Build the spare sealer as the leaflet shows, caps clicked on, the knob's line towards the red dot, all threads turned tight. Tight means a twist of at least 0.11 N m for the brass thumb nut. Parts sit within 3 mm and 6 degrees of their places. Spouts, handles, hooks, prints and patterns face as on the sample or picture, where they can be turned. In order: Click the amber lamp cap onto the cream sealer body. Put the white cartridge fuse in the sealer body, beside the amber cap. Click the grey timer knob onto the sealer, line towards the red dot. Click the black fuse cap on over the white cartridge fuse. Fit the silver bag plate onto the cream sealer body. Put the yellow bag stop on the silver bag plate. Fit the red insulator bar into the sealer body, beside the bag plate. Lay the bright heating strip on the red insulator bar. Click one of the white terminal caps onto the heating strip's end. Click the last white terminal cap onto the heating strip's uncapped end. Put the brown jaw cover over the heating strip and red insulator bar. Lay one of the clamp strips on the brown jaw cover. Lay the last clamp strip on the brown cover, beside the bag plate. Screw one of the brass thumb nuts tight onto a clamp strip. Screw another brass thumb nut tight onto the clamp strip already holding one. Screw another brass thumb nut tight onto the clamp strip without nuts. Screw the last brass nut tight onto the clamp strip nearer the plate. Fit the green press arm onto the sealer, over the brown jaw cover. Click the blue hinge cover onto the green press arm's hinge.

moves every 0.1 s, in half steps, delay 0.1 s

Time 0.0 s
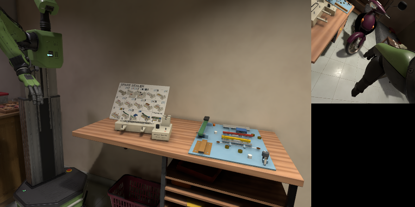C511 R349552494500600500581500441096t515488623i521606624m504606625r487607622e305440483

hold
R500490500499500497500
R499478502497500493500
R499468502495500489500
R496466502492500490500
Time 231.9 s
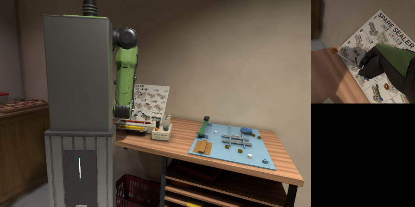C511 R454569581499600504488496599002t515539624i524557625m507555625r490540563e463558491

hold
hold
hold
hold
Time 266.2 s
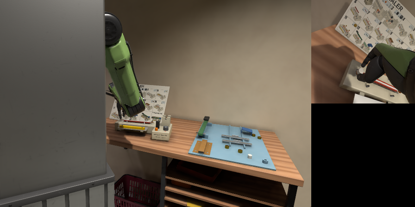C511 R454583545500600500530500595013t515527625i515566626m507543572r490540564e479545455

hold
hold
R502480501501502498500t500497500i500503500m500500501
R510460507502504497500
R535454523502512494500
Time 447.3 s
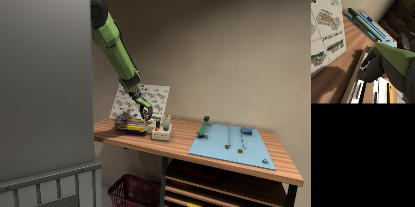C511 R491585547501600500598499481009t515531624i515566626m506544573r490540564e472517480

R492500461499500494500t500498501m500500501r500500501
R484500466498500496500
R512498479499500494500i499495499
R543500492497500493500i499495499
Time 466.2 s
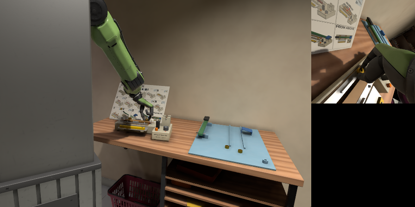C511 R494586544504598483598499518007t515529624i516557625m506544571r490540562e476519476

Rt502517495m500500497r500500497
R500500500500506500500t502518495i502484494m500500497
R500500500502514501500m500500497r500501497
R500500500502518501500m500500497
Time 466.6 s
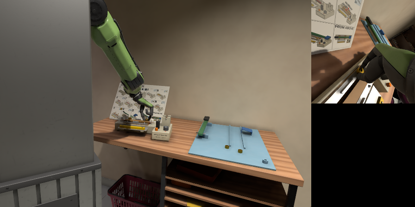C511 R494586544504598483599499516008t515528624i516558625m507544567r490540559e476519476

R501500498503518499500m500500497r500501498
R501500498503518499500r499501498
R501500498502518501500
R501500498500518500500t505523493i503481492m500501499r500501499
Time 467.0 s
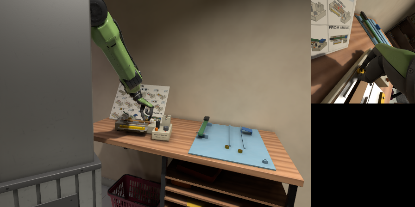C511 R494586544502599484600499503008t513528624i516557625m507544564r490542556e474518478

R499500497500518500500t506526491i504478490r500501500
R499500497500518500500t507530489i505475488
R501500498502518501500t508533486i506472485
R500500500503518499500t508535485i505470484
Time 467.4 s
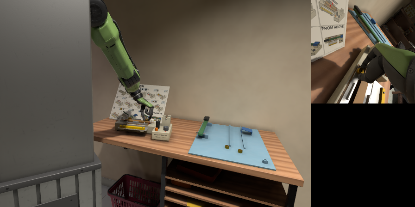C511 R494586543500599484599499490007t512529624i517557625m507545563r490543556e471516482

R500500500503518499500t509538483i506468482
R501500503502518501500t509537483i507468482
R502500504500518500500
R502500504502518501500
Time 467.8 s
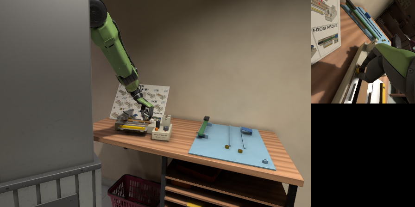C511 R493586543498599485597499477006t512530624i516556625m507545563r490543556e469514485

R502500504503518499500
R501500503503518499500
R502500501503518499500t512536483
R501500503503518499500
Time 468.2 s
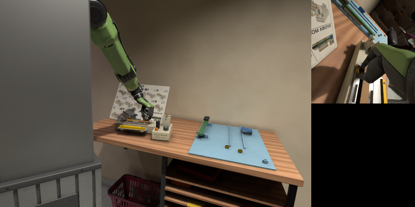C511 R493586543496599487594499465005t510530624i516556625m507545563r490543556e466512489

R502498504503518499500
R502498504506518499500t514536483i507469483
R502498504507518497500
R502498504507518497500
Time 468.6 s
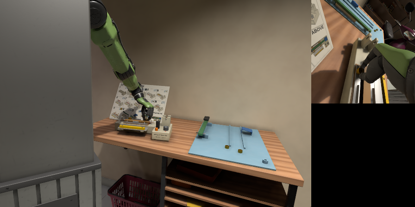C511 R493586543496599489588499453005t510530624i516556625m507545563r490543556e464509492

R502498504508518496500
R502498504509518494500
R502498504509516494500
R502498504508512496500t516536483i507470483
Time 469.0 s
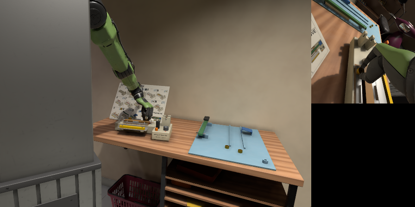C511 R493586543498600494582498443005t510530623i516556625m507545563r490543556e463507494

hold
hold
Rt513528489i505476489
Rt504510498i501492497
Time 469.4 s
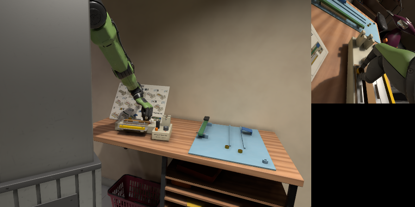C511 R493586542500600496580498440005t511530624i516556625m507545563r490543556e462507494

Rt500499500i500501500
Rt500498500i500502500
Rt501497500i500503500
Rt502497500i500503500
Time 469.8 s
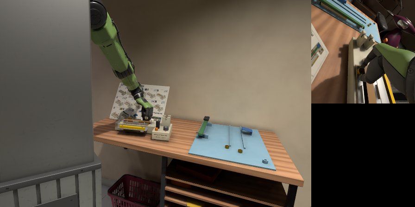C511 R493586543500600496579498439010t509527624i516559625m507545563r490543556e462507494

R502500501t504497500i499507500m500498503r500498504
Rt506498500m500499503r500497506
Rt505500500m500499507r500498507
Rt503502500m500500505r500500506
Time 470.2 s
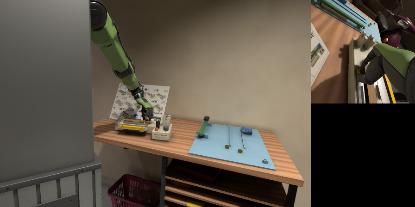C511 R494586543500600497580498439015t514524624i515565625m507544566r490540561e463507494

Ri500502501r500500504
Rt500502501i500502501m499500502
R499498497497496501500m499500502
R500498500491476506500i499502500m500500502
